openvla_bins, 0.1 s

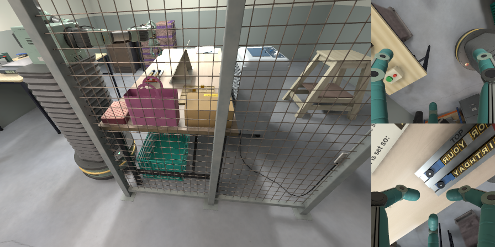R -285 -641 1469, 5 77 63, -98 15 -11, 50, tips 0 -33 134, 29 16 134, -28 17 133. L -1164 -715 1460, 4 78 63, 98 7 -16, 142, tips 0 82 147, 71 -41 147, -71 -41 147. Base. Camera 579, -5 -78 -63

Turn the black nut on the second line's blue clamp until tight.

130 127 127 128 128 128 90 128 128 128 128 128 128 128 128 128 128 128 128 128 128 128 255 128 128 128 128 128 128 128 128 128 128 128 128
